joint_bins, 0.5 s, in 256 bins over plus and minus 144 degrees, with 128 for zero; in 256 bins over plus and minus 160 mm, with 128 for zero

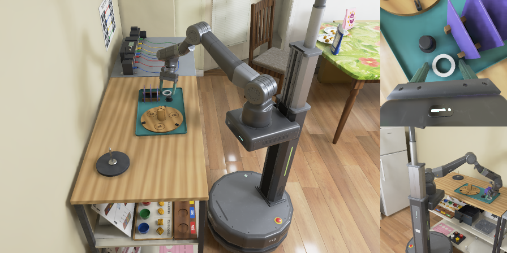R joints 65 74 45 24 73 56, 354 -571 21, 28 32 -90, 75 -66 0, 76. Torso joints 539. Base. Camera 834 1045 1089, -29 -72 -63, -93 37 0

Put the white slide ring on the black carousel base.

128 128 128 128 128 128 104 128 128 128 128
